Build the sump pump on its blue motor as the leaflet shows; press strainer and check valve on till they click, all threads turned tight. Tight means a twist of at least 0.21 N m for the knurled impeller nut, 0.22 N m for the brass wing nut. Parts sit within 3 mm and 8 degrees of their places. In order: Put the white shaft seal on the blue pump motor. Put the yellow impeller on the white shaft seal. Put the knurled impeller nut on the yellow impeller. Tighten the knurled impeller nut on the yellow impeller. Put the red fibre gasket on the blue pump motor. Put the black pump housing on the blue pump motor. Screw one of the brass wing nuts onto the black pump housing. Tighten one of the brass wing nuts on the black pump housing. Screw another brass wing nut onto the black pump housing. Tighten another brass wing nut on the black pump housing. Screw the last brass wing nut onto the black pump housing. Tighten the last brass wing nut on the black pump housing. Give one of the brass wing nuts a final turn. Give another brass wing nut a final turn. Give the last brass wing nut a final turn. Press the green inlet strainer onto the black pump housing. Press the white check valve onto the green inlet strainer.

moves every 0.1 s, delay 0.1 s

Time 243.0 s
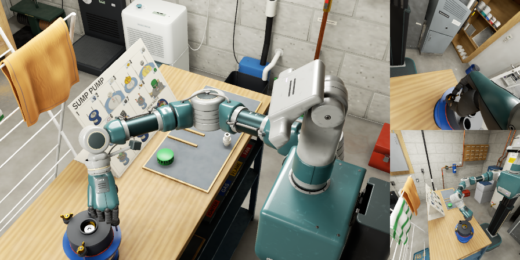C544 R443752436500600500522500402004t515533624i516561625m506543574r490540566l479539559e508707492

Rt500506498i500494498m500500497r500500497l500500498
R501500499501502500500i501494498r500500497l501500497e500497501
R501500498501509500500i501495499m500500497r500500497e504497506
R500499499500520500500m500500497r500500497l501501497
R501500499500536500500m500500497
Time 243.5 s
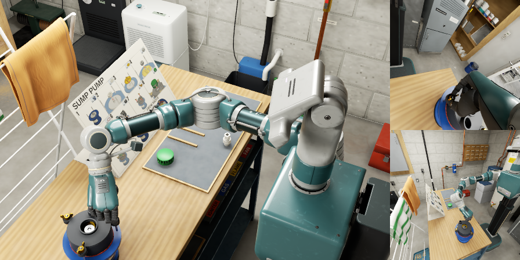C544 R443752436500600500510500400003t515534624i516560625m506544569r490540562l479539556e510706495

R501500499501548500500t501506499m500500497r500500497l500500498
R501500499501551501500t502505499i500496499m500500497r500501498l500501498e527492526
R500500499500548501500t503505499i500495498
R500500499500546501500m500501498r500501499
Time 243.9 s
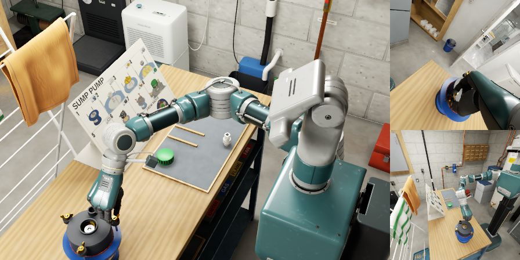C544 R444752436500600501448500415003t514535624i516561625m506544566r490541559l479540553e520704505

R500500498500545500500t503505499r500501499l500501499e511506507
R501500498500546500500e506526498
R501501498500550500500e499536489
R500500498501553500500
